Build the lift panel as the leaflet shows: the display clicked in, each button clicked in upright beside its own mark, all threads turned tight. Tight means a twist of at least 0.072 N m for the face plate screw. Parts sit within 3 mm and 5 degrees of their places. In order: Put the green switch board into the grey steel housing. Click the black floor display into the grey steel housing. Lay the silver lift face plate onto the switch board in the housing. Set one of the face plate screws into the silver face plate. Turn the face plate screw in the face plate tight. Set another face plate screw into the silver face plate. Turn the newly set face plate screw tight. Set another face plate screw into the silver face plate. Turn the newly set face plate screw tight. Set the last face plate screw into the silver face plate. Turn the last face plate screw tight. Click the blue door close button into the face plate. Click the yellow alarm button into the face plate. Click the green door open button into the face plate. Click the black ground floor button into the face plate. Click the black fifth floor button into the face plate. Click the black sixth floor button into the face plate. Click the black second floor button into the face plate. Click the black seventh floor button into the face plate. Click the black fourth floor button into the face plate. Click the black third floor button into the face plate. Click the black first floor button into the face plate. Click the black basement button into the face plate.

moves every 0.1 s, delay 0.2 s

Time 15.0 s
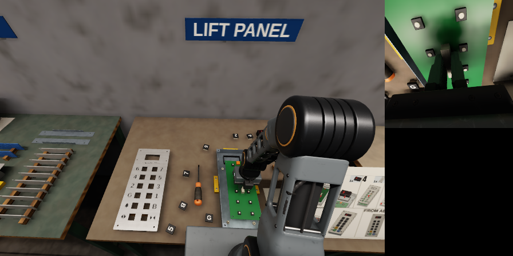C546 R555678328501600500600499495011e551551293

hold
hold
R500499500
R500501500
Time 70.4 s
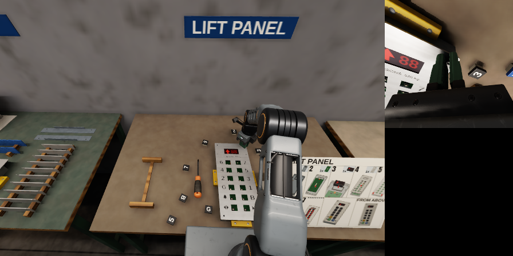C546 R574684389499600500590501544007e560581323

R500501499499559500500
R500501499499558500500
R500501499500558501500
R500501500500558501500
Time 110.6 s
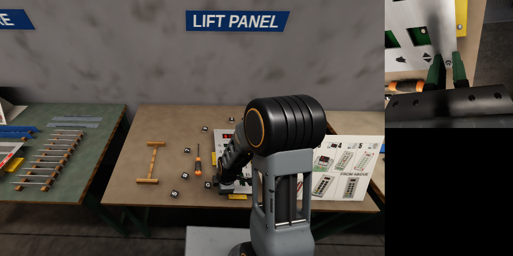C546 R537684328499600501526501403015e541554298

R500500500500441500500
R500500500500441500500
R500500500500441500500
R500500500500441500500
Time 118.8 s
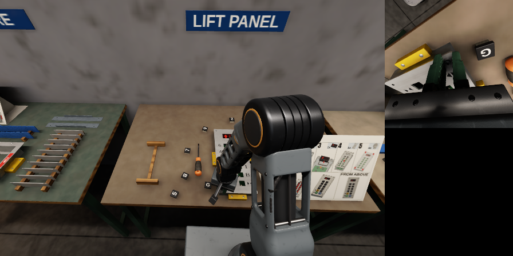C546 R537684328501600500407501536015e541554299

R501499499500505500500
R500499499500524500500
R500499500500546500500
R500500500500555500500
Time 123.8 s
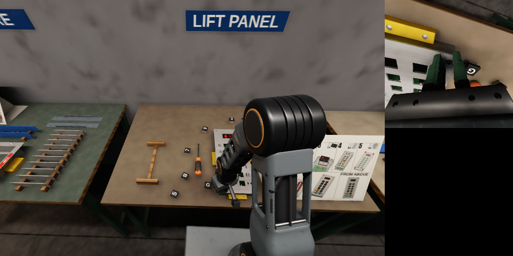C546 R537681328501600501409501458016e542552294

R524491523499470500500
R533497531500459500500
R538500533500455500500
R538499534500453499500
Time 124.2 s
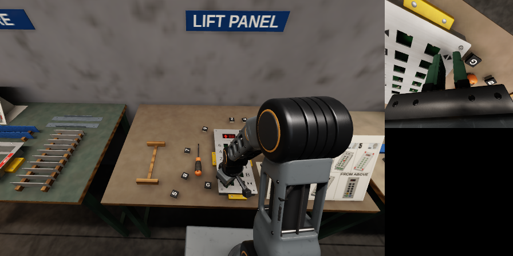C546 R545676335499600500429500429018e547552295

R537499533500453499500
R535499531500456499500
R527500524500466500500
R517500515500478500500
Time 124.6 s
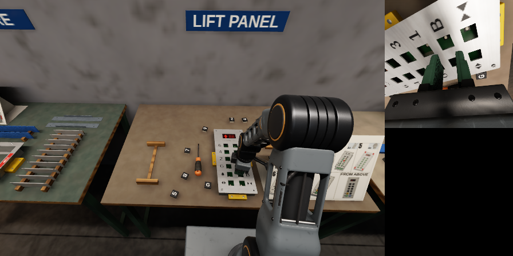C546 R562675349499600499491499400024e555557302

R508500508501489499500
hold
R500500500
R500499500500500500500
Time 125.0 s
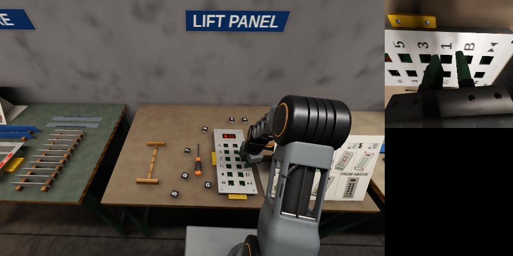C546 R568676355500600500519500402024e557559304

hold
R500500500
B501500500
B509500500
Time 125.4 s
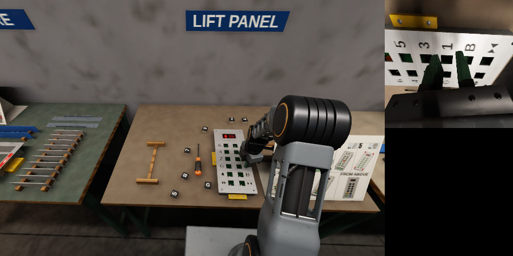C546 R568675355500600500520500402024e557558304

B521500500
B529500499
B525500499
B513500499
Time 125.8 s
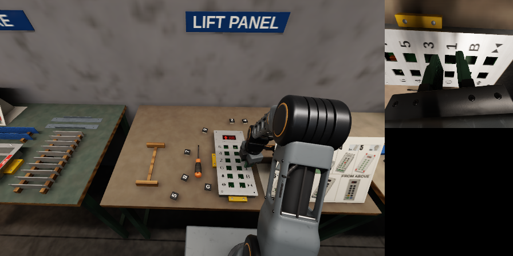C546 R568675355500600500519500402024e557558306

hold
hold
hold
hold
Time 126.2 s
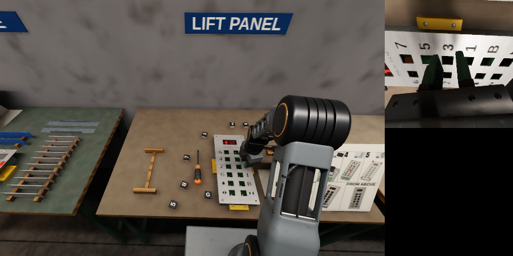C546 R568675355500600500519500402024e557558304

hold
R508500504500494500500
R519501510500487500500
R534502517500477500500
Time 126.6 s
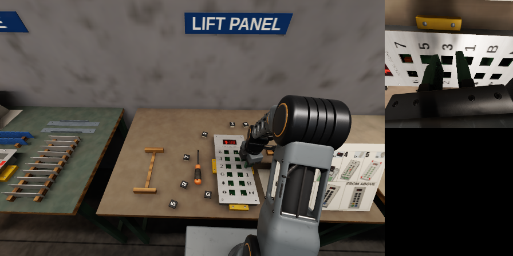C546 R569675356500600500521500402024e558559304

R546502523500468500500
R552503527500464500500
R553503527500463499500
R554503527500462499500
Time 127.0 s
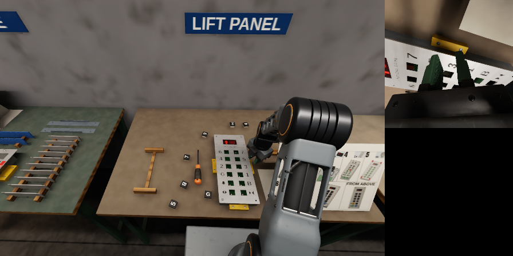C546 R585676364499600500556500417024e567566309

R555502528500462499500
R553502527501463500500
R549502525501465500500
R538502519500473499500
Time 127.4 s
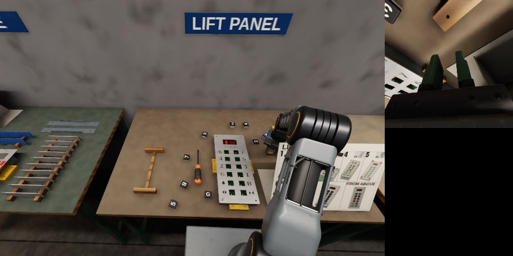C546 R608677375500600499592500461024e578579315

R524502513500482499500
R511501507501491499500
hold
hold
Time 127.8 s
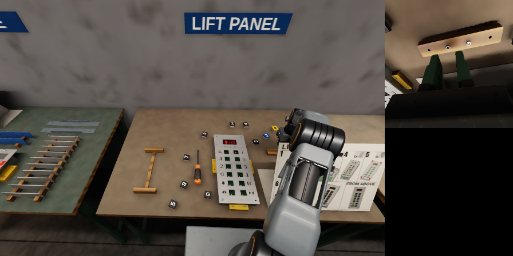C546 R623678383500600500600500496024e584589318

hold
R496510500
R493521499
R494524499
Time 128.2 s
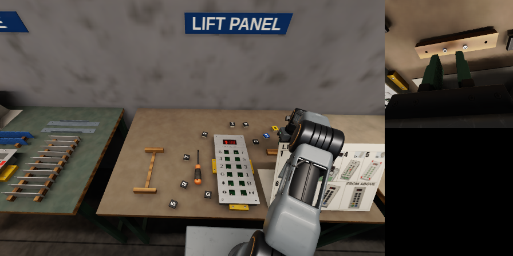C546 R623679383500600500600500496024e584590319

R497518500500501500500
R499512500
R500507500500500500500
R500504500
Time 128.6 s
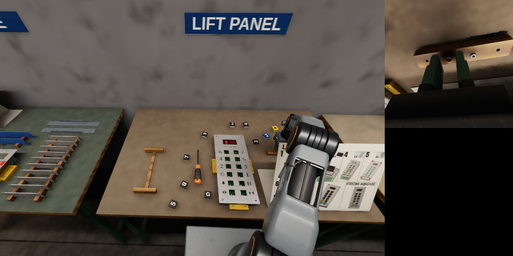C546 R621688383500600500600500495024e584594320

hold
hold
hold
R500500500500500500476
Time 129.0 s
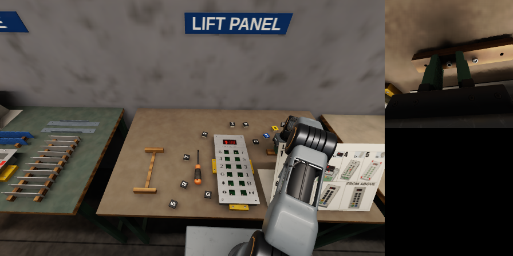C546 R621689383500600500600500496024e584594320

hold
hold
hold
hold
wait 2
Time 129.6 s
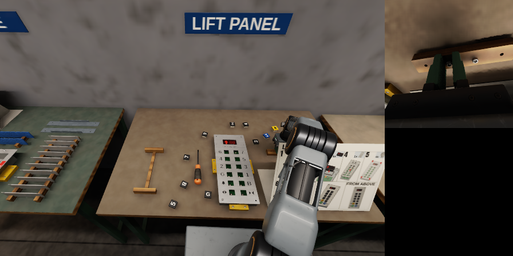C546 R621689383500600500600500496008e584594320

hold
R500494500
R500485500
R495477498
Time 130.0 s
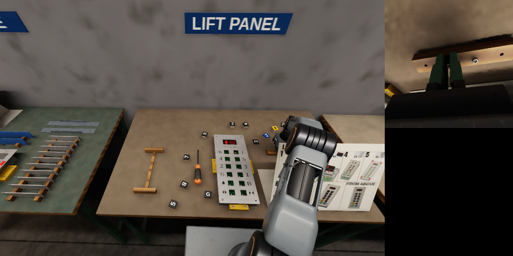C546 R621688382500600500600500496008e584594320

R486472494
R472475489
R458485483
R450495479
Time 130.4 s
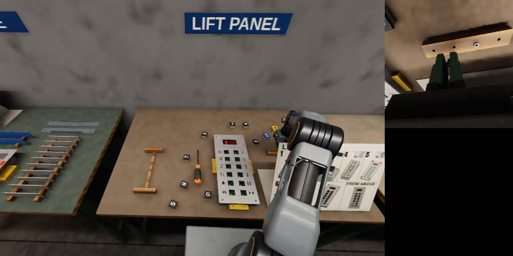C546 R614678380500600500600500496008e579582317

R446498478
R447499475
R449500472
R452500467
